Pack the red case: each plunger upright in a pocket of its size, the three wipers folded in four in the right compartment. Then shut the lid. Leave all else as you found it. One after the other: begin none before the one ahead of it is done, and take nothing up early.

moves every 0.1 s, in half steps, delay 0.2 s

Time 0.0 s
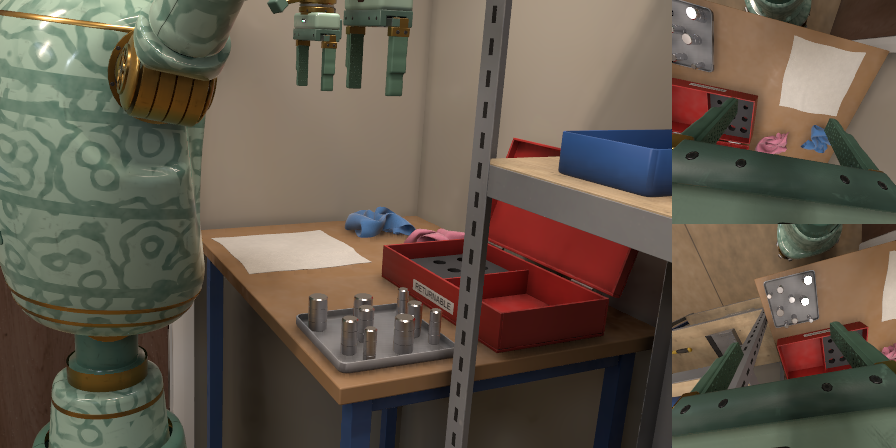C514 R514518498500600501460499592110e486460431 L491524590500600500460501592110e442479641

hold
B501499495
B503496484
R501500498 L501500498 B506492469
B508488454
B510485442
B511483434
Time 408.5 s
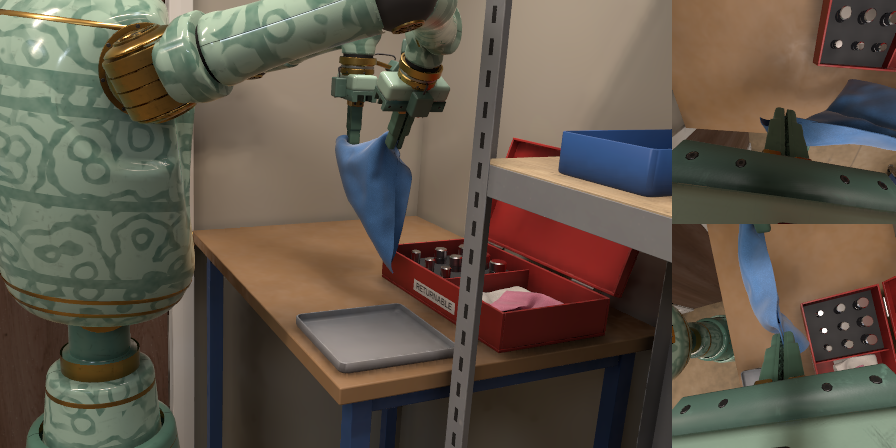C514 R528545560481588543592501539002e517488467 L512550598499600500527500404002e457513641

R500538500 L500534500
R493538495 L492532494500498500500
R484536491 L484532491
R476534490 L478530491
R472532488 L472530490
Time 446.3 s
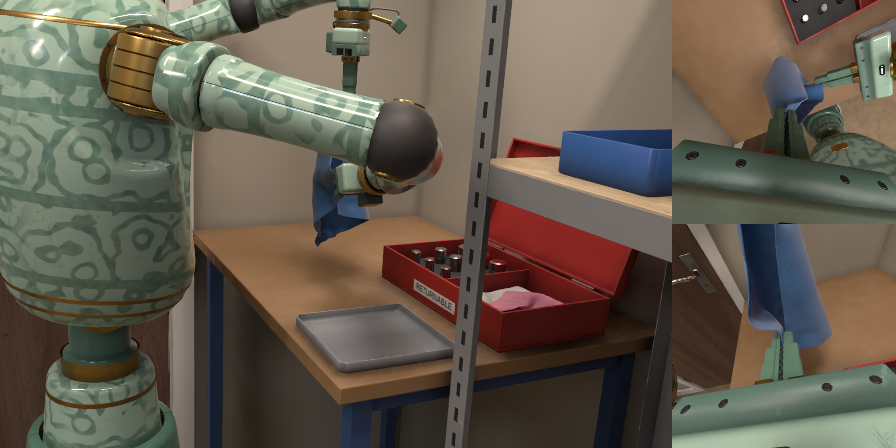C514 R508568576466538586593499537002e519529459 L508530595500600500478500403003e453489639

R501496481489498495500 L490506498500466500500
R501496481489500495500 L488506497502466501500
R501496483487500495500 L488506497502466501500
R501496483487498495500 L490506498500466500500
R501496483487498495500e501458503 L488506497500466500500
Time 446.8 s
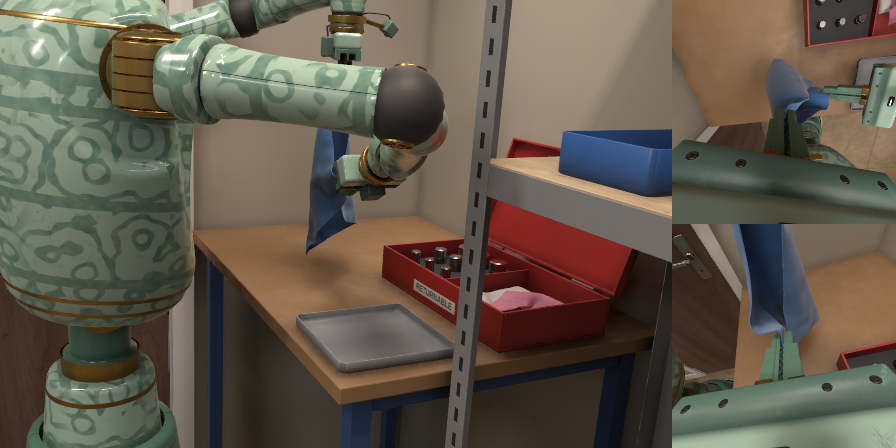C514 R509567571467549581593500537002e520519458 L505531594500600500510500401003e453492641

R501496481487500495500e499456502 L488506497500466500500
R500494480487500495500e497460501 L489506495500468500500
R499494482487498495500e498462506 L489506495500468500500
R499492482487498495500 L486506496500466500500
R500490480485500494500 L486506496500466500500
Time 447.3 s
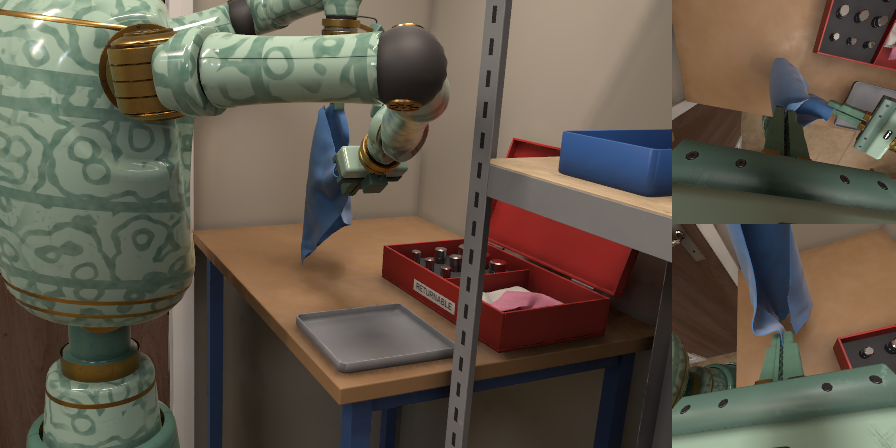C514 R509566566470560574592500538002e520508458 L502533593500600500541500409003e453495642

R498488480483500493500 L486506496500466500500
R496488479483498495500 L485508494500466500500
R496488479483498495500 L487508495500466500500
R496488479483500493500 L486508496500466500500
R496488479483500493500 L484508496500466500500
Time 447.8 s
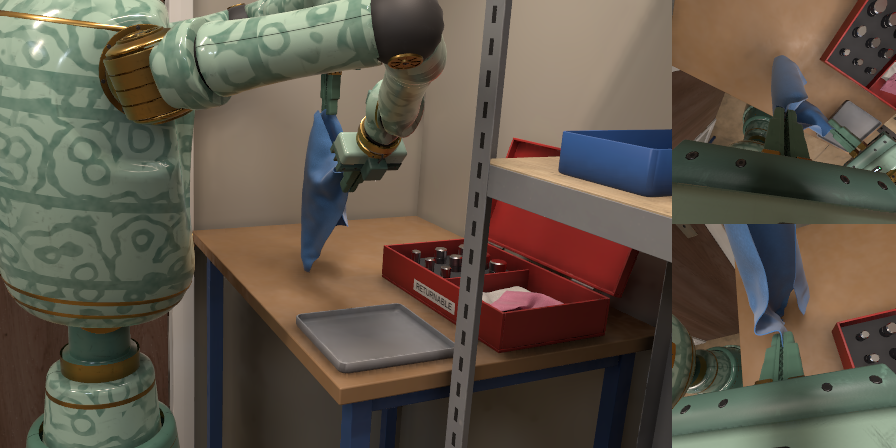C514 R509564561472571565592500539002e518497459 L499536592500600500568500427003e452498644

R496486479485498494500 L484506496500466500500
R496486479485498494500 L487506495500466500500
R497486477483500493500 L485508494499466502500e504522500
R496488479483500493500e490474502 L484508496499468502500
R496486479483498493500e491482501 L484508496500466500500
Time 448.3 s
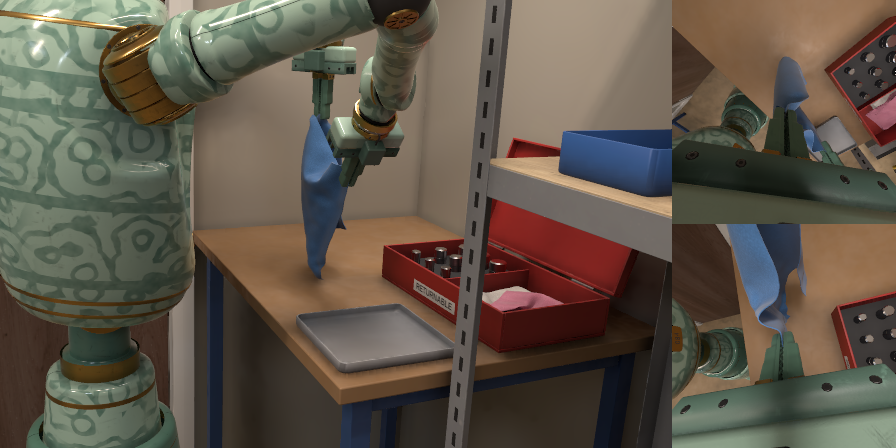C514 R508560555477581554592500539002e515486460 L495538591500600500588500453003e452502645

R496486479485498494500e490482502 L487508495500466500500
R497484477483500493500e488478502 L485508494500466500500
R495480476482500492500e488476502 L483508495502466501500
R494480478482500492500 L483508495502468501500
R495486485487500495500 L489504495500480500500
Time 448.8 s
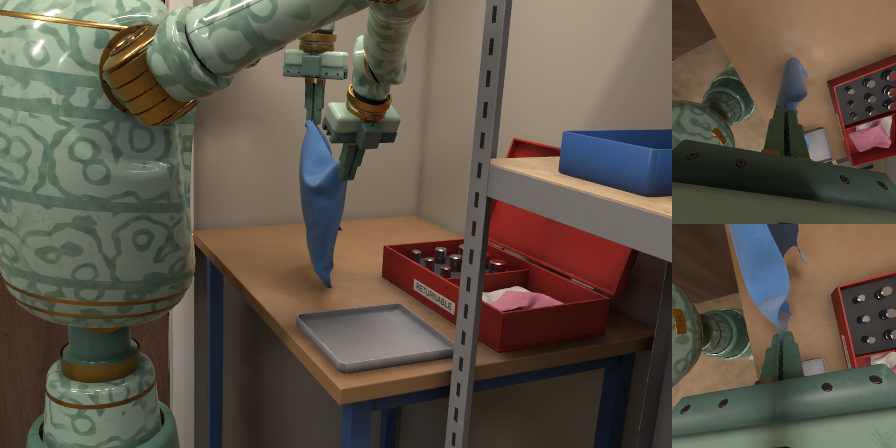C514 R507556549483590541592500540002e512479460 L492540590500600500599500483003e452508646

hold
hold
hold
hold
R495484487489500495500 L488504497500486500500
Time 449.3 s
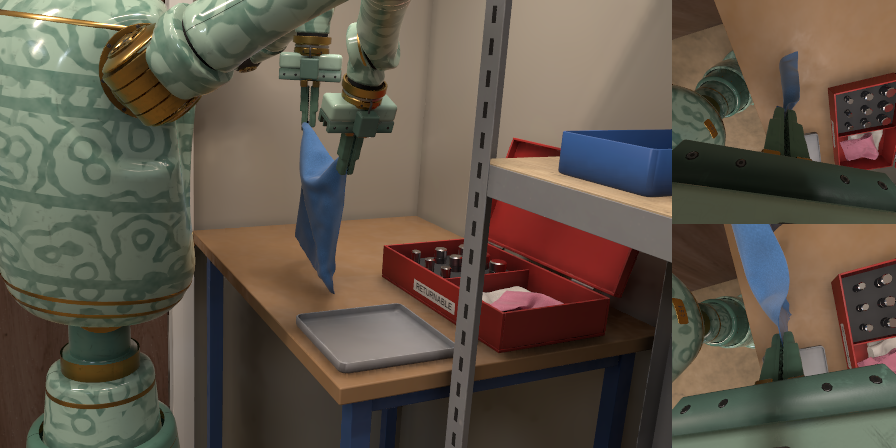C514 R507554546485593534592500540002e510475461 L490541589500600500600500495003e452510646

R493472475478500491500 L481510494500472500500e496510505
R490466472472500488500e478460517 L477512492500466500500e496508505
R488466471472498488500e482470516 L477512492500464500500e497512503
R491464470472498488500e480470517 L478512491500466500500e499516502
R491466470474500489500e480470517 L480512491500468500500e499512502
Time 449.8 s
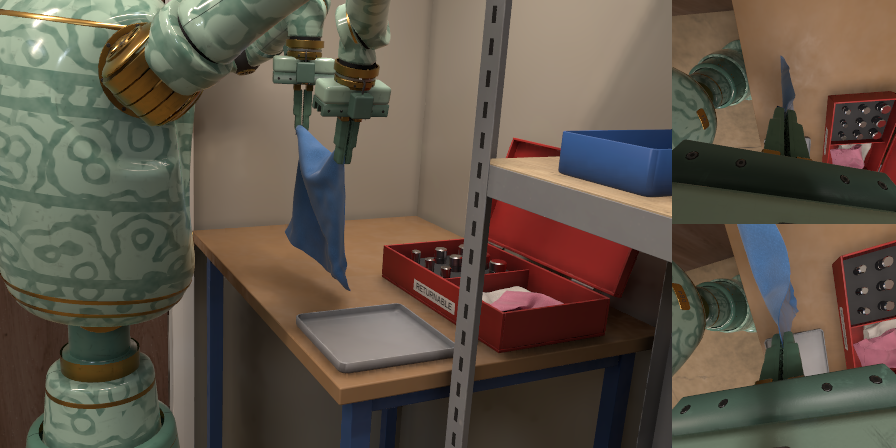C514 R505549541492598519592500539002e506469463 L486543588500600500599500515003e452511647

R492472477478500491500e486480513 L483510493500474500500e497506503
R494478484483500493500e491486511 L487506495500482500500e497502501
R497488492 L493502497499490502500
L496500498
hold
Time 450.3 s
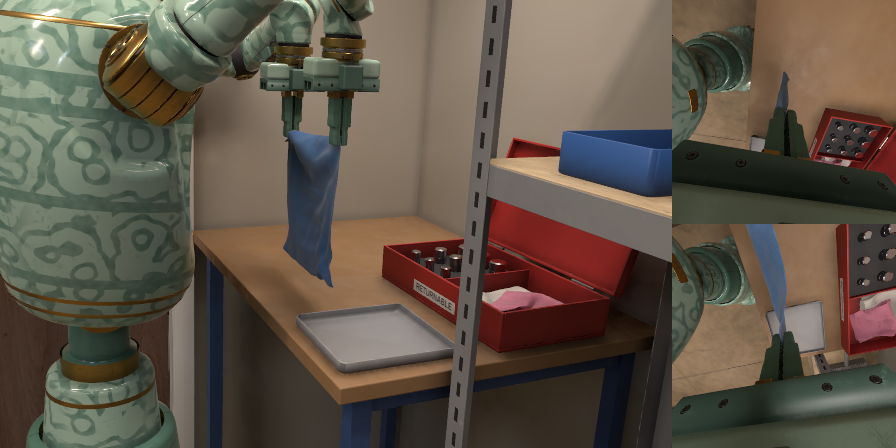C514 R503541535500600500592500540002e502463467 L482546586500600500592500538003e451514647

hold
hold
hold
hold
hold
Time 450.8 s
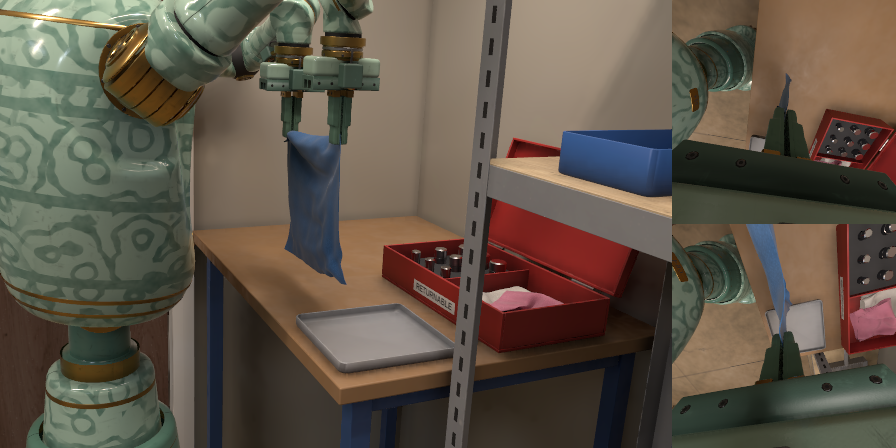C514 R503541535500600500592500540002e502463467 L482546586499600500592501539003e451514647

L500500500501500498500
hold
hold
hold
hold
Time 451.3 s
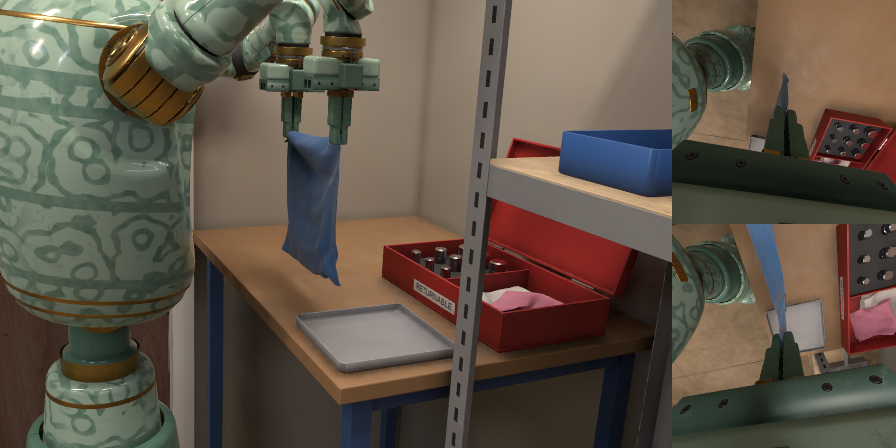C514 R503541535500600500592500540002e502463467 L482546586500600500592500539003e451514647

hold
hold
hold
hold
hold
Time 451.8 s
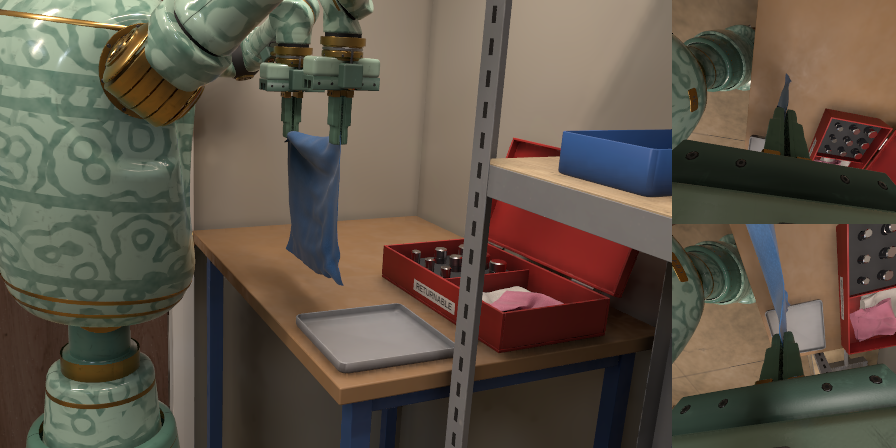C514 R503541535500600500592500540002e502463467 L482546586500600500592500539003e451514647

hold
hold
hold
hold
hold
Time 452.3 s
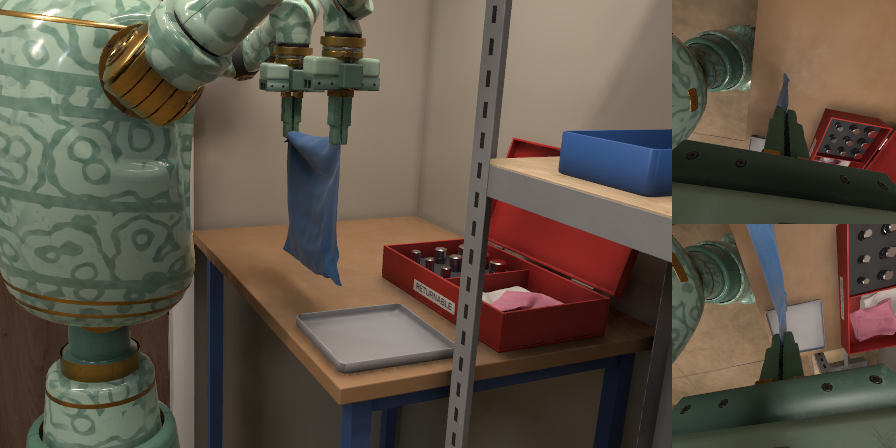C514 R503541535500600500592500540002e502463467 L482546586500600500592500539003e451514647

R498500499 L497500501
R493502497502500501500 L491502501504498502500
R485506494506500502500 L483506499506498502500
R478512491509500504500 L475512498507500503500
R473518491511500505500 L470518498511500505500
R479524493507500503500 L477522499
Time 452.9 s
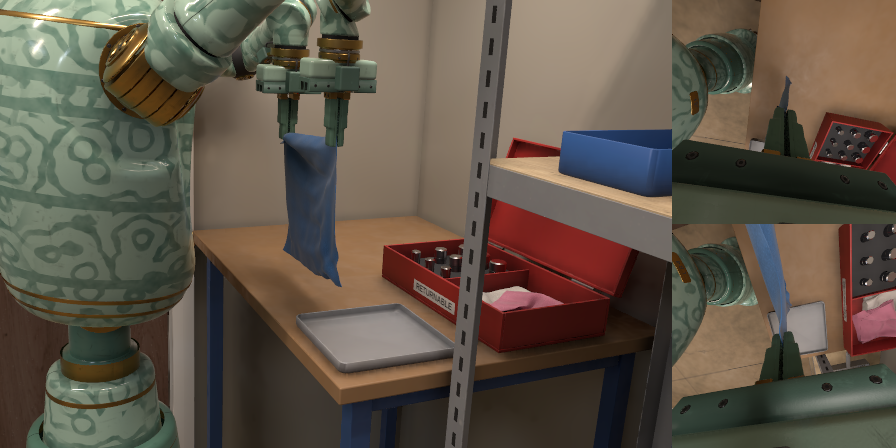C514 R501542535499600503592500540002e502463465 L479547586499600503592500540003e451514647

R487530495503500503500 L485528500504500502500
R496534500 L492534503
R503534503 L501534503502500501500
R509532504 L509532504
R517528507 L515528506
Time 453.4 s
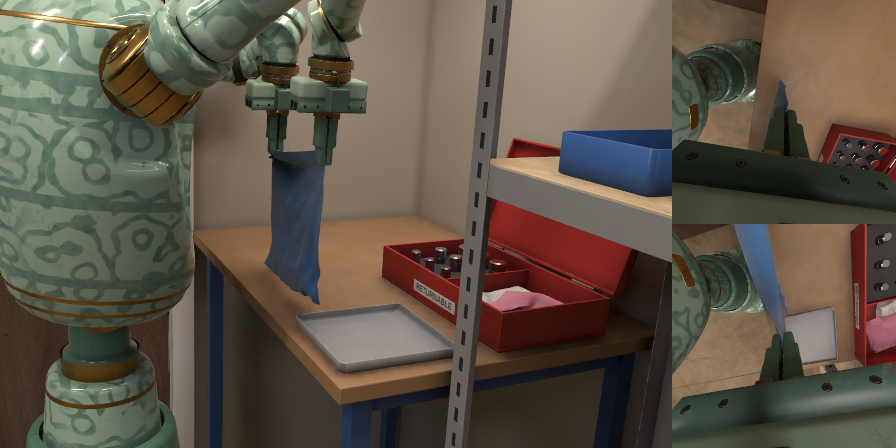C514 R498550534496600507592501540002e505467462 L475555586497600508592500540003e451517647

R522528509 L519528510
R523526512 L521526511
R526526511501500498500 L523526512
R524526510 L524524510
R524526510 L522524509
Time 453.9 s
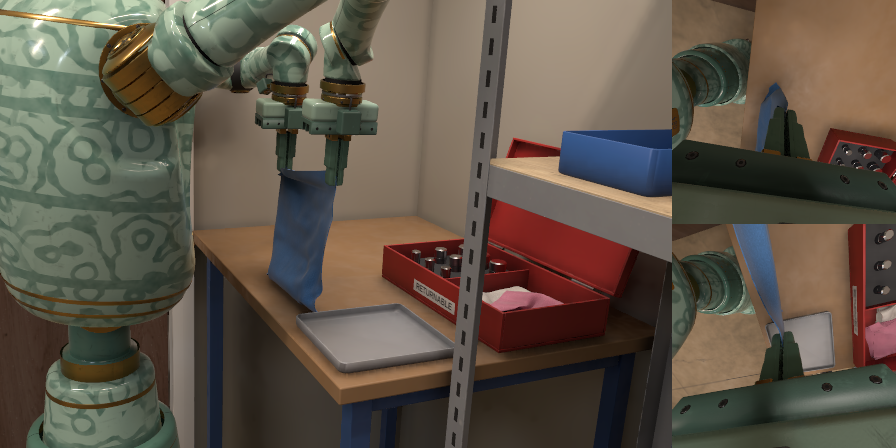C514 R502558536496600507592501540002e509472466 L479562588496600508592500540003e451521647

R526526511 L522526509
R526526511 L522526509
R524526510e517528507 L522524509
R524526510e517530505 L522526509
R524526510 L524526510
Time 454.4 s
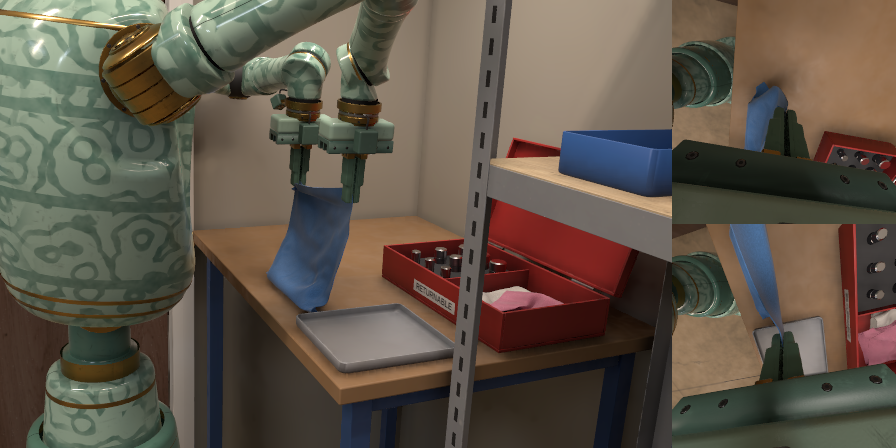C514 R510566539496600507592501540002e513476471 L487570591496600508592500540003e450525647

R526526511 L523524512
R524526510 L521524511
R524526510 L522526509
R524526510 L522526509
R526526511 L522524509
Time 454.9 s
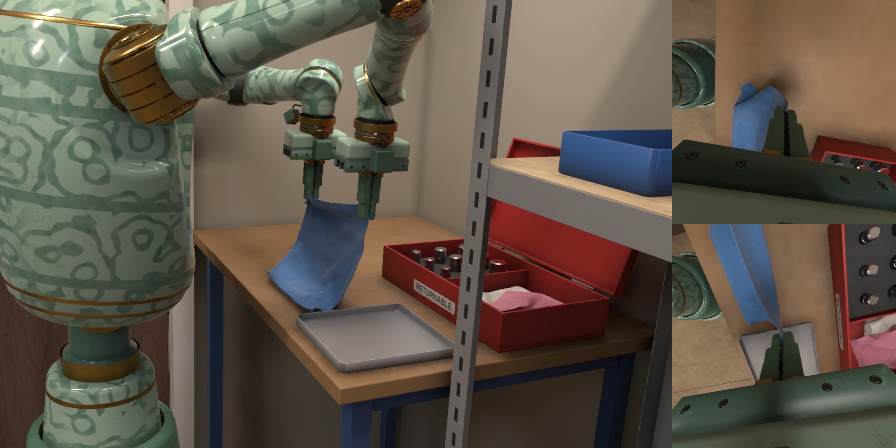C514 R517573542496600507592501540002e516483474 L493577594496600508592500540003e451528646

R526524511 L524522510
R528522512 L526520511
R529516512 L528518512
R531514513 L529514512
R532510516 L531512513
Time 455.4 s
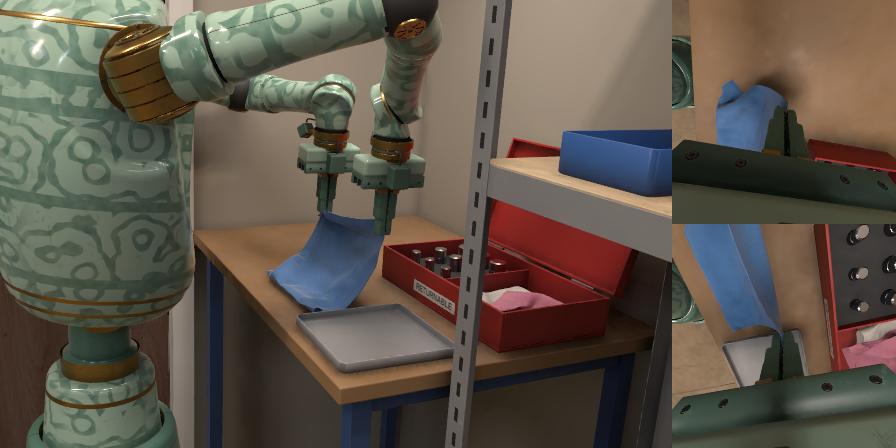C514 R525580545496600507592501539002e519489478 L500584597496600508592500540003e452531645

R533510514 L533510514
R533508514 L532508516
R533508514 L535508515
R533508514 L533510514
R533510514 L533510514
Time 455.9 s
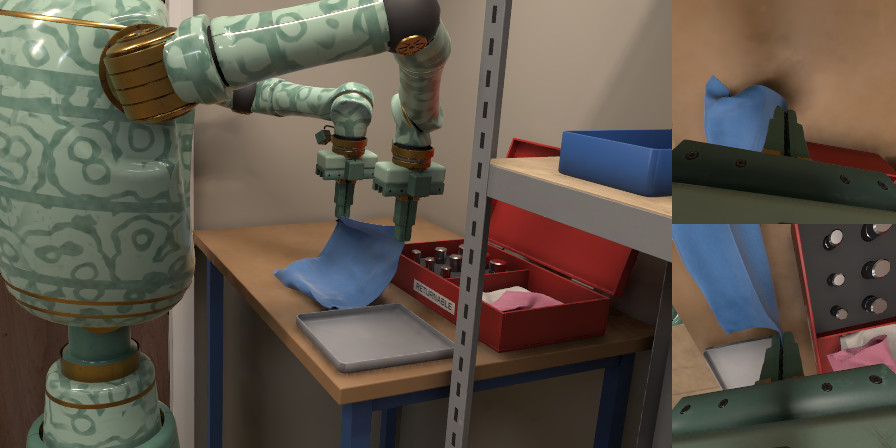C514 R534583549496600507592501539002e520493483 L509587601496600508592500540003e454532642

R533508514 L533508514
R526506511 L525506513
R518504508 L518504508
R509502504 L509502504
hold
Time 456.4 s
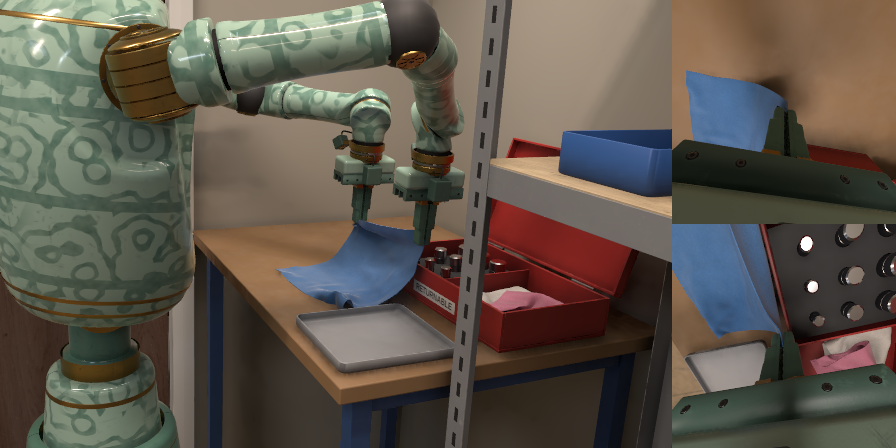C514 R542585553496600508592501539002e521498488 L517589605496600508592500540003e457532638

hold
hold
hold
hold
hold
